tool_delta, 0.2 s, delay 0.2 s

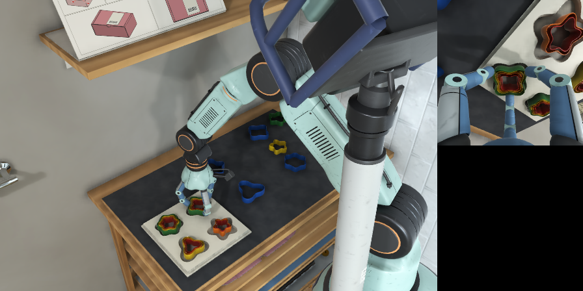R -80 917 892, 1 100 0, -59 1 -80, 61, tips 0 -39 146, 33 18 147, -34 19 146. Base. Camera 1823, -2 62 79, 100 3 0

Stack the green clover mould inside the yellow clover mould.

R500500501500500500507t500497500i503502500m497502500 B500500500
